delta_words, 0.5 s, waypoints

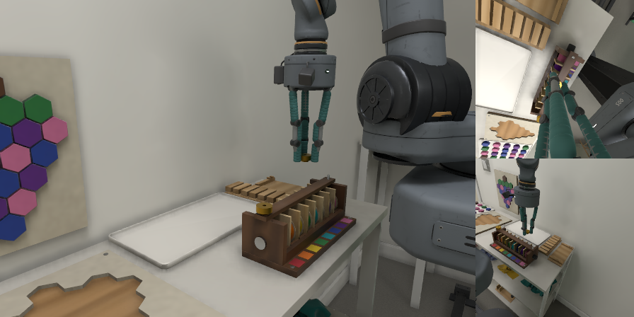R 142 153 687, 0 100 0, 88 0 47, 25. Base. Camera 308, 0 23 97, 100 0 0

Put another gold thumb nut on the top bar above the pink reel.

R right 12 down 6 away 7 ccw 62 close 10 B500500500
